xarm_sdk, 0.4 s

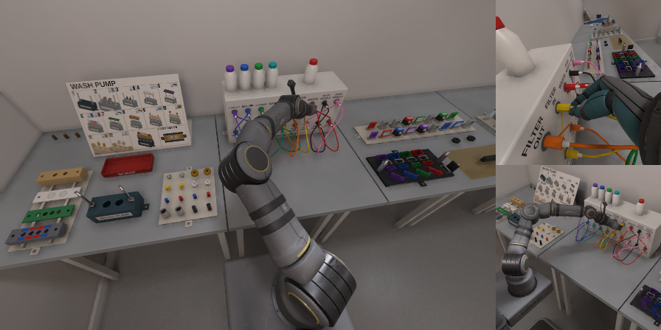R 656 -189 181, 79 -5 -61, -19 -97 -17, 0, tips 11 33 105, 14 47 107, 5 38 54. Base. Head -10 51. Camera 15 146 675, 62 -11 -78, -17 -98 0
arm.set_servo_cartesian([656.2, -188.6, 180.6, -164.6, -51.0, -23.2])
arm.set_gripper_position(0)
arm.move_thumb(10.8, 33.0, 104.7)
arm.move_index(14.1, 47.4, 106.6)
arm.move_middle(5.4, 37.6, 54.5)
base.move(0.0, 0.0, 0.0)
head.move(-10.0, 50.9)

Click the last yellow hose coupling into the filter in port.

arm.set_servo_cartesian([631.9, -188.1, 209.9, -164.5, -51.1, -23.3])
arm.set_gripper_position(262)
arm.move_thumb(13.3, 13.2, 104.7)
arm.move_index(13.0, 65.8, 105.2)
arm.move_middle(5.4, 36.4, 61.9)
